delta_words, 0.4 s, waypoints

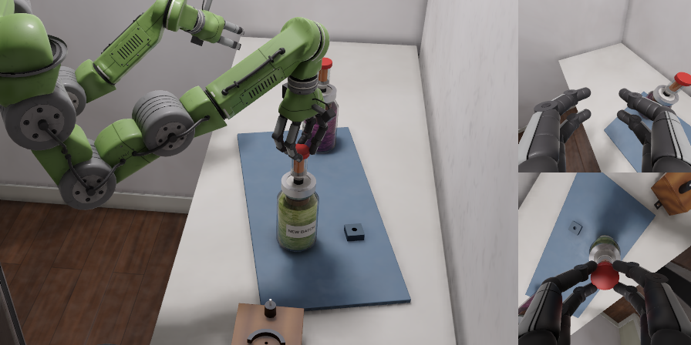R 85 868 1203, 0 100 0, -76 0 -64, 21, tips 19 -18 146, 18 19 146, -18 20 146, -18 -19 146. L -78 820 1626, 49 57 66, 80 0 -59, 40, tips 18 28 147, 18 -28 147, -18 -29 147, -18 28 147. Base. Camera 1143, 0 61 79, 100 0 0

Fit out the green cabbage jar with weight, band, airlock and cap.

R up 2 close 13t500501500i500498499m500499500r500501500 L left 1 close 1t500501500i500499500m500500500r500500500 B500500500
